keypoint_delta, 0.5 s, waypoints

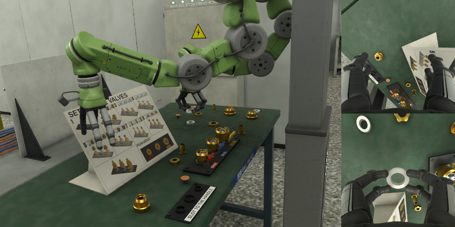R 63 415 1382, -1 100 1, 78 1 -63, 34, tips 19 -26 130, 18 24 131, -18 23 130, -18 -23 131. L -240 317 873, 0 100 0, -51 0 86, 126, tips 18 74 147, 18 -74 147, -18 -74 147, -18 74 147. Base. Camera 532, -2 29 96, 100 8 0

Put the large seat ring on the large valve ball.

R593519393514500488490499507t500502499i500493497m500496498r500507497 L500500500 B500500500
